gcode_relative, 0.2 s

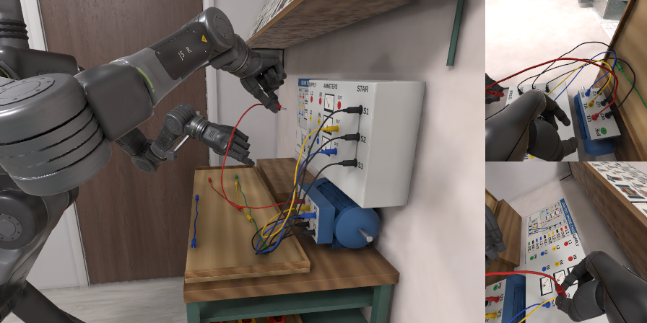R 559 -99 357, 58 10 -81, 39 84 38, 2, tips 15 34 124, 16 57 126, 7 45 63, -10 43 56, -22 42 51. L 513 17 195, 80 14 -58, -27 95 -15, 10, tips 15 -29 125, 15 -65 125, 6 -43 74, -10 -41 64, -21 -39 60. Base. Camera 415 -754 418, 11 96 -28, 99 -11 -1

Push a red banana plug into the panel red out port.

T1 G91 G1 X29.0 Y5.5 Z1.3 A0.0 B-3.5 C6.2 S0.0
T1 M100 (thumb) 0.2 -0.9 1.1
T2 G91 G1 X12.2 Y22.4 Z34.9 A2.5 B-4.6 C6.4 S9.8
T2 M100 (ring) 0.0 0.0 1.1
